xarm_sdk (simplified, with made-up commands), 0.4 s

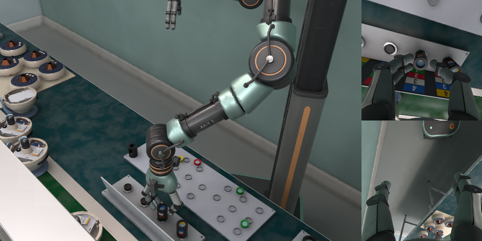R 432 -237 266, 0 0 -100, 0 100 0, 126, tips 0 -75 146, 12 74 147, -12 74 147. L 267 558 55, -1 0 -100, -94 35 1, 33, tips 0 26 145, 12 -25 147, -12 -25 147. Base. Camera 61 1229 893, 18 -77 -61, -97 -23 1
right.set_servo_cartesian([432.5, -236.8, 265.7, -179.9, -0.1, -180.0])
right.set_gripper_position(850)
right.move_thumb(0.0, -74.9, 145.6)
right.move_index(11.5, 73.6, 146.7)
right.move_middle(-11.5, 73.6, 146.7)
left.set_servo_cartesian([266.9, 557.9, 55.4, 179.7, -0.1, -110.3])
left.set_gripper_position(225)
left.move_thumb(0.0, 25.7, 145.1)
left.move_index(11.5, -24.8, 146.6)
left.move_middle(-11.5, -24.7, 146.8)
base.move(0.0, 0.0, 0.0)

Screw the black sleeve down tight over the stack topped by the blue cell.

right.set_servo_cartesian([432.4, -236.7, 265.7, -179.9, 0.0, -180.0])
left.set_servo_cartesian([268.3, 556.4, 55.3, 179.5, -0.1, -55.9])
left.set_gripper_position(223)
left.move_thumb(0.0, 25.2, 145.1)
left.move_index(11.5, -24.5, 146.5)
left.move_middle(-11.5, -24.0, 146.7)
